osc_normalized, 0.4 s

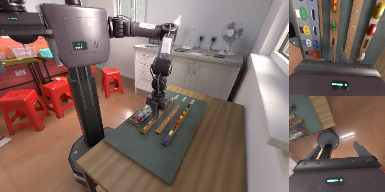R 374 -240 422, 0 0 -100, 0 -100 0, 110. L 462 197 69, 0 0 -100, 97 26 0, 14. Base. Camera 841 -242 536, -64 58 -50, 66 75 3

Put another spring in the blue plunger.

[0.000, 0.000, 0.000, 0.000, 0.000, 0.000, -1.00, 0.250, 0.059, -0.085, 0.000, 0.000, 0.000, 0.74, 0.000, 0.000, 0.000]
